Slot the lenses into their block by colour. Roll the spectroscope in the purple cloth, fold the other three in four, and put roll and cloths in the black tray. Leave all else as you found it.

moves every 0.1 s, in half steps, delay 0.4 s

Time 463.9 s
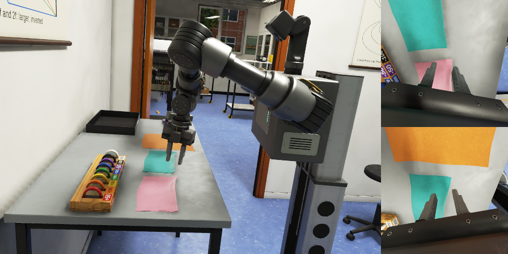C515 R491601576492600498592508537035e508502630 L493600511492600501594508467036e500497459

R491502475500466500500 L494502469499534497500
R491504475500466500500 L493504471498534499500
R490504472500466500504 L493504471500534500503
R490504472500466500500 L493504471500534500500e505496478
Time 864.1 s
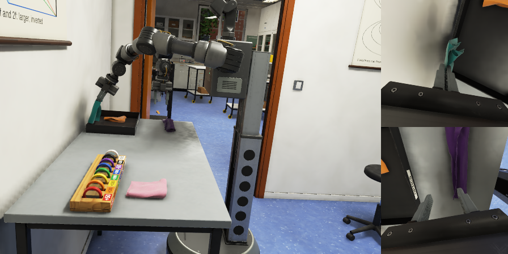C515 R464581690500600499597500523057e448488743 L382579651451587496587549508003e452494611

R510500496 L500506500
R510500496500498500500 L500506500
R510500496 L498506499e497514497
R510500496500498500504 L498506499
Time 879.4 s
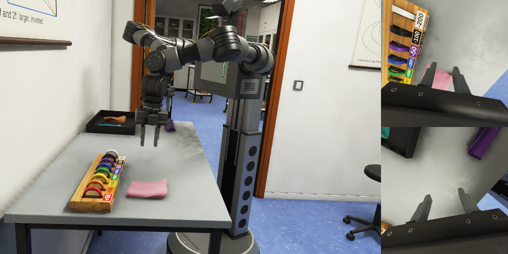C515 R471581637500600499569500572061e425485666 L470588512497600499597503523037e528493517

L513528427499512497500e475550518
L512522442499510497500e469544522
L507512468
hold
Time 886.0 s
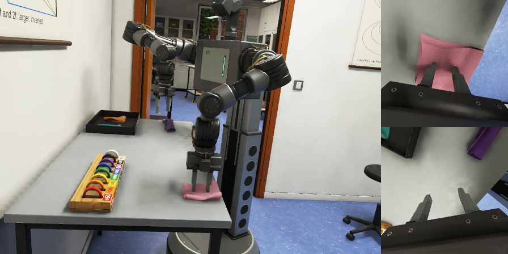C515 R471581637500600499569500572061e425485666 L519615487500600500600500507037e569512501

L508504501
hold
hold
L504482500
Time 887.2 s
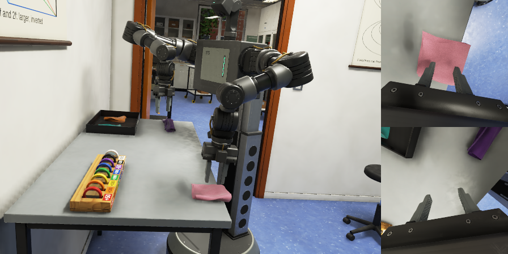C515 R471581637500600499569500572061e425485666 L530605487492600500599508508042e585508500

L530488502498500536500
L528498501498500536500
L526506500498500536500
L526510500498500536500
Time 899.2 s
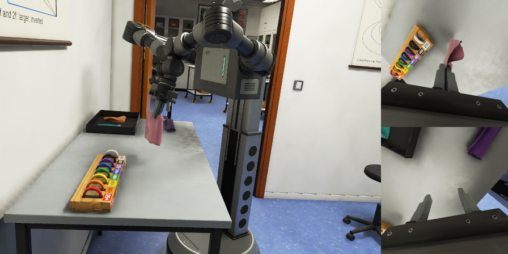C515 R471581637500600499569500572061e425485666 L469571554474594478573534559003e522478526

L470498550499490502500e462486564
L478500543499492502500e470502546
L488500523
L496500505
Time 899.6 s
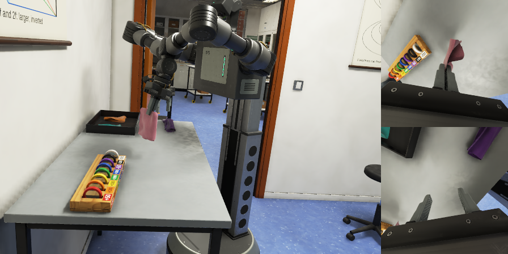C515 R471581637500600499569500572061e425485666 L461571568474593475568536564003e509476540

hold
hold
hold
B500500497
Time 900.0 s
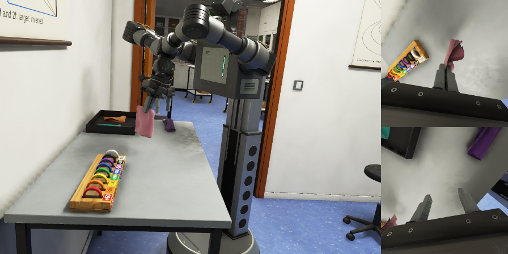C515 R471581637500600499569500572061e425485666 L457571575474593473564537567003e503474551

B500500489
B500500477
R499500502 L499500502 B500500465
L498500506498500499500 B500500454
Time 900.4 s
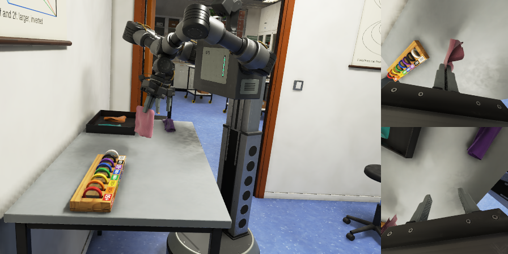C515 R471581637500600499569500572061e424485666 L457570575474593474564537567003e503474550

B500500445
R500500504 B500500436
B500500430
B500500426
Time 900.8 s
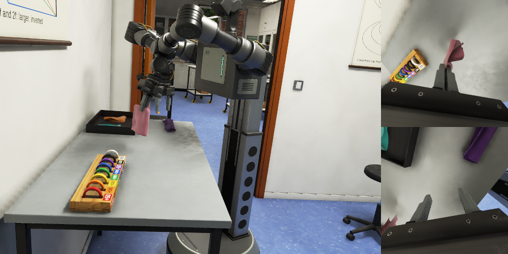C515 R470581644500600500575500566061e425485674 L450571583472593476569537562003e496474554

L501498503 B500500424
B500500423
B500500423
B500500426
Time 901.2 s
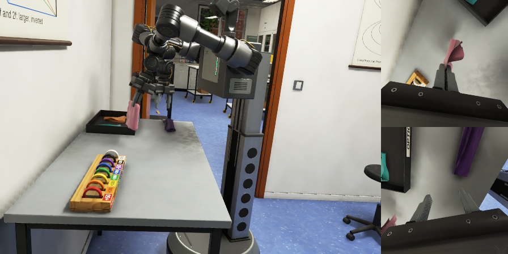C515 R468581662500600499586500550061e430485699 L437571606468593481580537547003e478474568

B500500433
B500500439
B500500448
L500500496 B500500457
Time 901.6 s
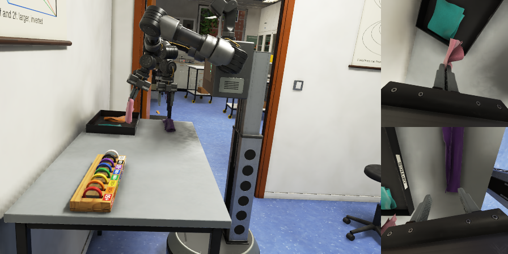C515 R472581684500600499596500529061e443485728 L429571636465593489589537527003e459474590

B500500467
R499500497 B500500479
B500500491
L500500496
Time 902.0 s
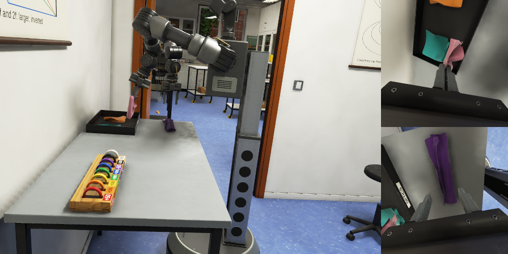C515 R477581699500600499599500512061e458485748 L427570660463593495592537511003e448474610

hold
hold
hold
hold
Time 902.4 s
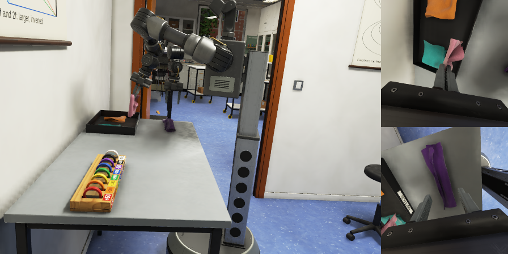C515 R479581703500600499600501506061e465485755 L427571667463593497593537506003e444474618

hold
hold
hold
hold
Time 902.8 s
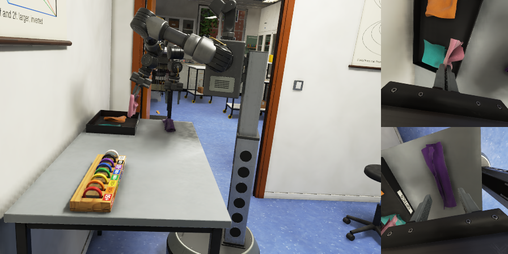C515 R479581703500600500600500506061e465485755 L427571666463593497593537506003e444474617

hold
hold
hold
hold
hold
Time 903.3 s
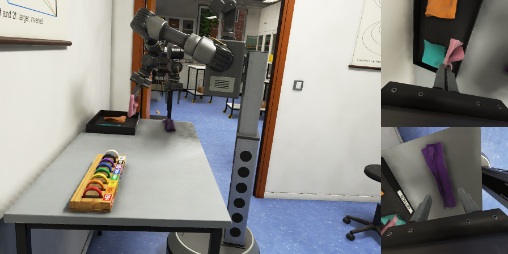C515 R479581703500600500600500506061e464485755 L427571666463593497593537506003e444474617

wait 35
L480500507499500502500
L459500515500498504500
L449502518
L449502518500498504500
L450502516
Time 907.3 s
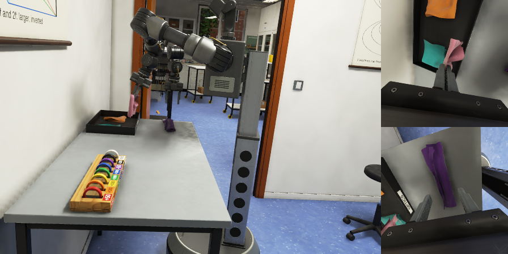C515 R479581703500600500600500506061e464485755 L426571666463593497593537506003e444474617

L451502514500498504500
L449502513500498504500
L446504514499500506500
L444506515499500506500e503512523
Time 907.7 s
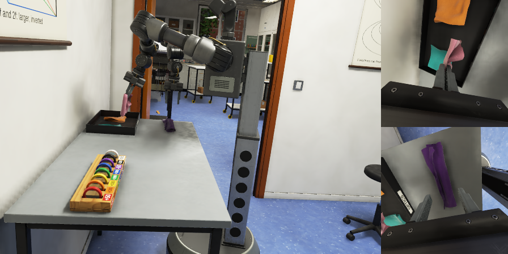C515 R479581703500600500600500506061e464485755 L415571670460592497592540507003e444477619

L442506514
L437506515500500504500
L434508513499500506500
L436510512499500506500
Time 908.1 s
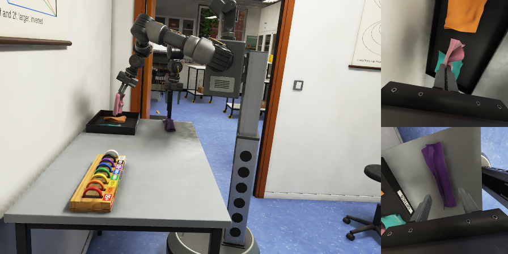C515 R479581702500600500600500506061e464485755 L404572673458591496590542508003e444480623

L441512512499500506500e500542522
L452514510499500506500
L464516504499500506500
L473516502e498532504
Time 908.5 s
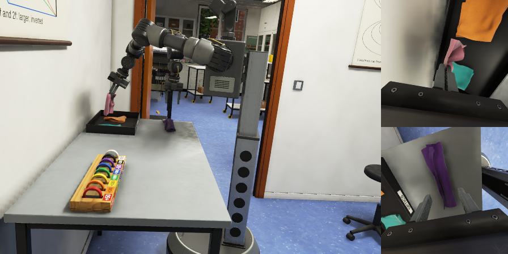C515 R479581703500600500600500506061e465485755 L390574676455589495589545508003e444485628

L483518499
L488522497501500503500
L489524500
L491526501
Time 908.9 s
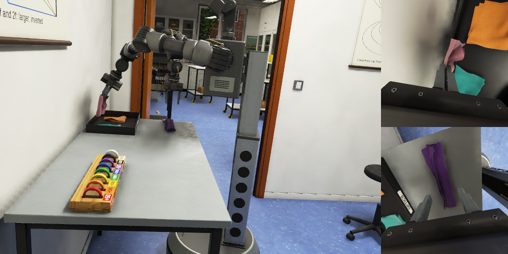C515 R479581703500600500600500506061e465485755 L380577678452587495587549508003e445493633

L496526500499500502500e498532499
L498516499
hold
hold
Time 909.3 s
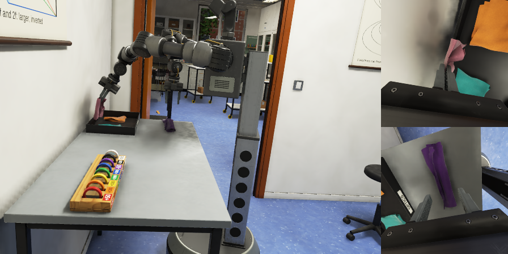C515 R479581702500600500600500506061e465485755 L378582678451587496586550508003e444499634

hold
hold
hold
hold
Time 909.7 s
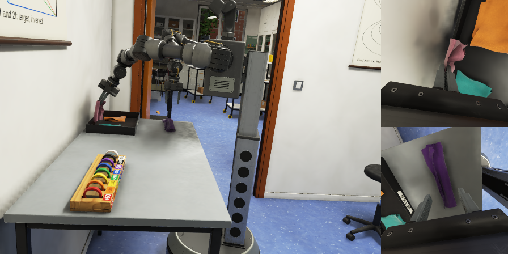C515 R479581702500600500600500506061e465485755 L377585677450586495586550508003e444503634

hold
hold
hold
hold
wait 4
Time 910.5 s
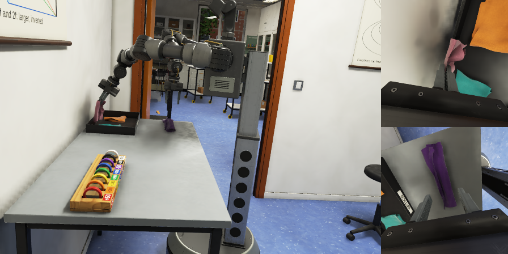C515 R479581703500600500600500506061e465485755 L377585678450586495586550508003e444503634

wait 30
L501502498
L501506498
L500510500
L498510499
L500512500
L500512500
L502512501500502500500
L504508500
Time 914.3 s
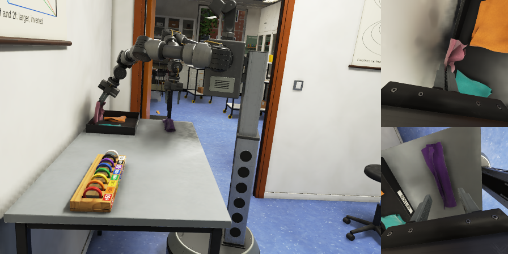C515 R479581703500600500600500506061e465485755 L377586677450586495586550508003e444504634

L504508500
L506508501
L508508501
L511506500
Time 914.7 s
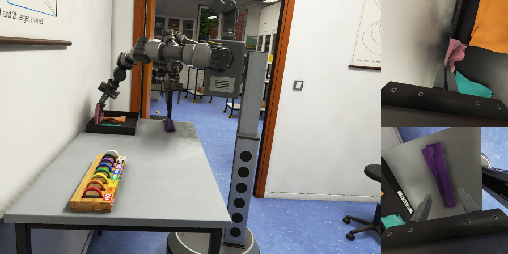C515 R479581703500600500600500506061e465485755 L377589677450587496586550507003e444506634

L511506500
L511506500
L511506500
L510506502
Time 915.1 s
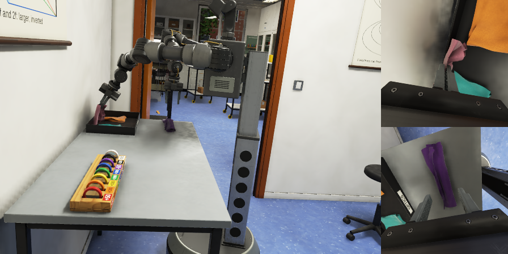C515 R479581703500600500600500506061e465485755 L379591677450586496586550507003e444506633

L510506502
L511506500
L509506499
L507506499
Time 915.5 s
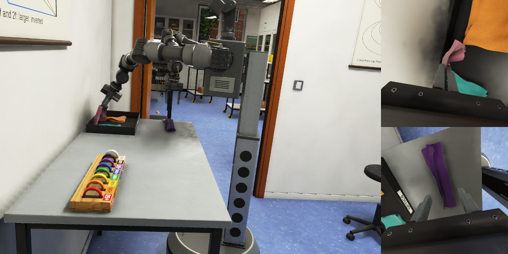C515 R479581703500600500600500506061e465485755 L381592678450586496586550507003e443507632

L509508499
L509508499
L508508501
L508506501
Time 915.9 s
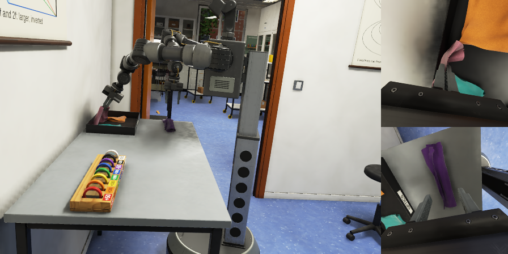C515 R479581703500600500600500506061e465485755 L383593678450586496586550507003e443507632

L508506501
L509508499
L509508499
L508508501
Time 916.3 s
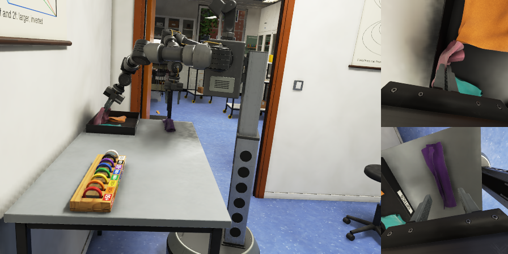C515 R479581703500600500600500506061e465485755 L385595678450587496586550507003e443508632

L508508501
L510508502
L511506500
L509506499
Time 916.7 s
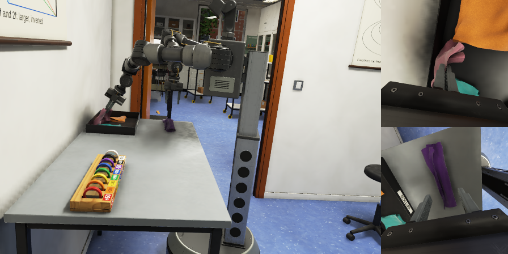C515 R479581703500600500600500506061e465485755 L387597678450586496586550507003e443509631

L508508501
L508508501
L510508502
L508506501
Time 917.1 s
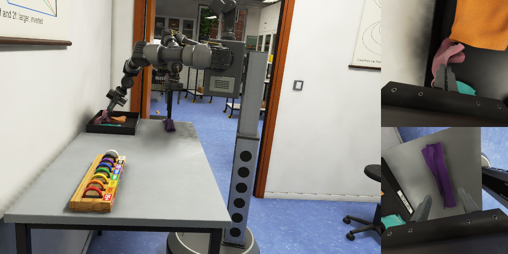C515 R479581703500600500600500506061e465485755 L389598678450586496586550507003e443510631

L508506501
L508506501
L509508499
L509508499
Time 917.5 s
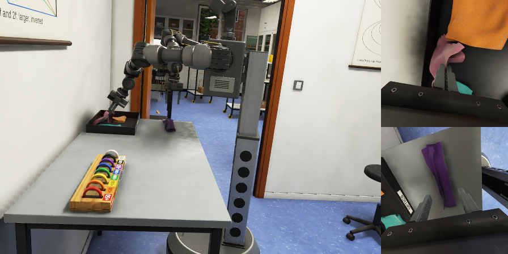C515 R479581703500600500600500506061e465485755 L390600678450587496586550507003e443511631

L508508501
L510506502
L510506502
L509508499
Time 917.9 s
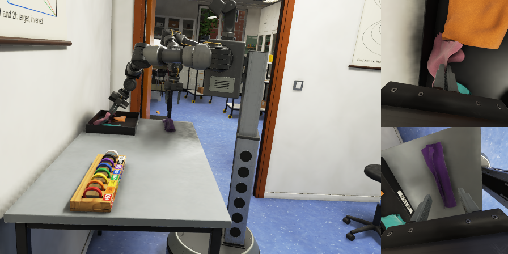C515 R479581703500600500600500506061e465485755 L392602679450586496586550507003e443512631

L509508499
L509506499499500502500
L508506501
L508508501
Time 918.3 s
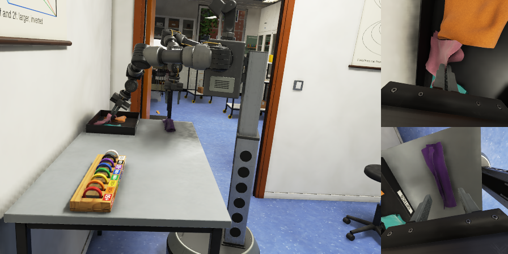C515 R479581703500600500600500506061e465485755 L394603679450586496586550507003e443513631

L508508501
L509506499
L509506499501500503500
L509506499
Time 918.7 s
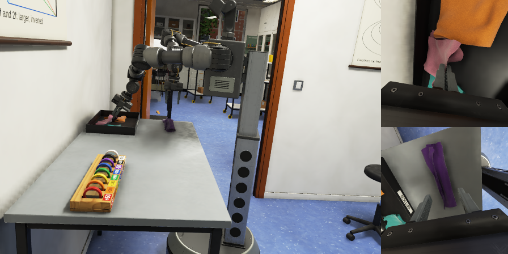C515 R479581703500600500600500506061e465485755 L396605679449586495586551507003e443514631

L510508502
L510508502
L508506501499500502500
L509506499e502498505
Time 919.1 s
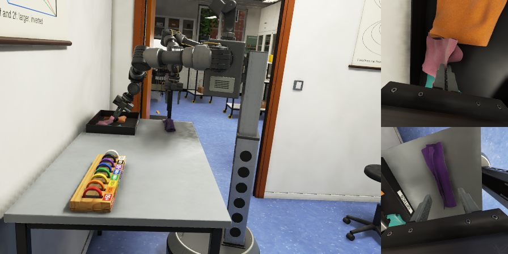C515 R479581703500600500600500506061e465485755 L398606679448586496585552508003e443515631

L509508499
L508506501
L510508502499500502500
L510508502
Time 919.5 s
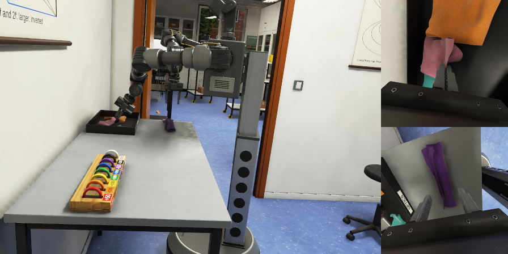C515 R479581703500600500600500506061e465485755 L399608679448585496585553508003e443516631

L509506499
L508506501
L506506501499500502500
L506506501
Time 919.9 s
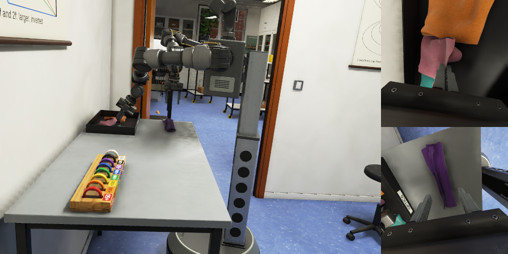C515 R479581703500600500600500506061e464485755 L402610680447585495584553507003e444516632

L506506501
hold
hold
hold
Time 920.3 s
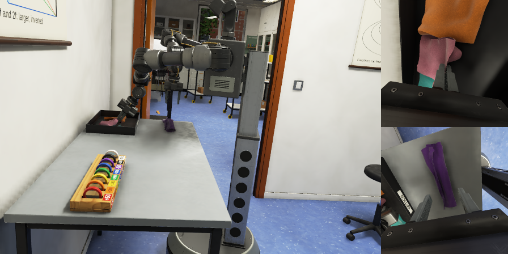C515 R479581702500600500600500506061e464485755 L403611680446584495583555507003e444517633

hold
hold
hold
L500500500500500500500
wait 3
L502504501501500498510
L502504501501500498507
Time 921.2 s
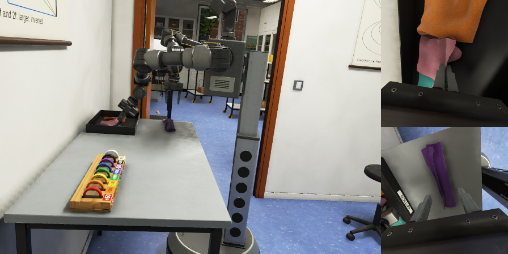C515 R479581703500600500600500506061e464485755 L403611680445583495583555507003e444518633

L502504501
L502500501501500498500
L502500501503500499505
L502498501503500499508
L506496501501500498500
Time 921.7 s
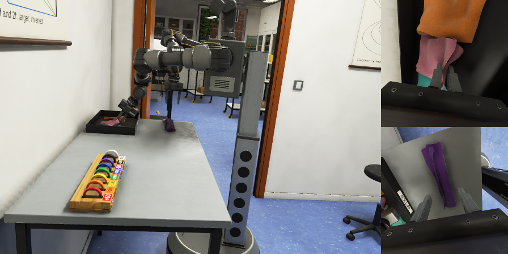C515 R479581703500600500600500506061e464485755 L403611680446584495583555507010e444518633

L511494500500500496504
L516492503500500496500
L519490502500500496503
L522486500500500496500
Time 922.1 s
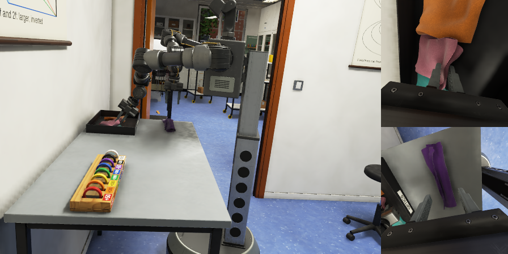C515 R479581703500600500600500506061e464485755 L404611680446584496584554508017e444518632

L522484500501500494500
L521482502502500490500
L519482502501500487505
L519476502500500485500
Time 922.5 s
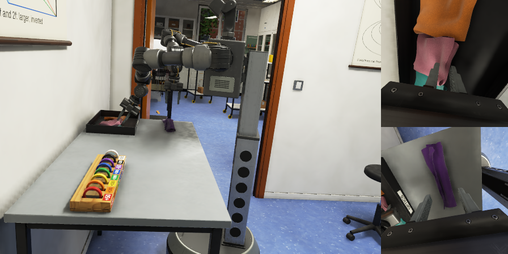C515 R479581703500600500600500506061e464485755 L408609680449586496586551508024e444517632

L516470503500500485500
L516468503503500484500
L518468499503500484504
Re500500500 L517464496503500484500e496460490
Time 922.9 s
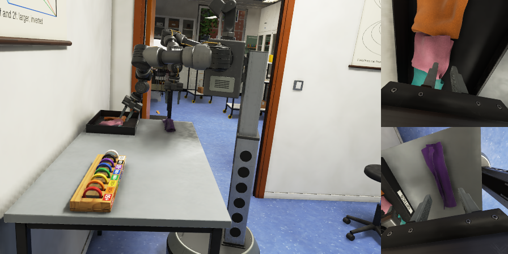C515 R479581703500600500600500506061e464485755 L412605681456590496589544508029e443514631

L518462493502500481500e498448490
L517460485502500481500e495456481
L518458477502500481504e494464473
L516456472502500481500e495456470
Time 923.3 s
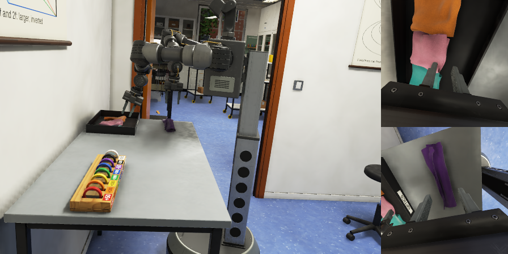C515 R479581703500600500600500506061e464485755 L416598681467594498594533509033e442509628

L516458472502500481500e497456471
L510472481e499472482
hold
L502500501
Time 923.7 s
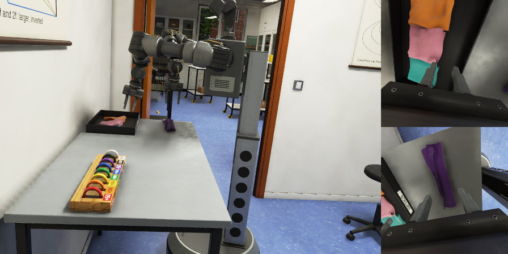C515 R479581703500600499600500506061e464485755 L419589677480598499598520509037e441499624

hold
L502498496500500500503
R500506496 L511490479501502498500e498486480
R499512493500498500503 L522482459500504496500e499464462
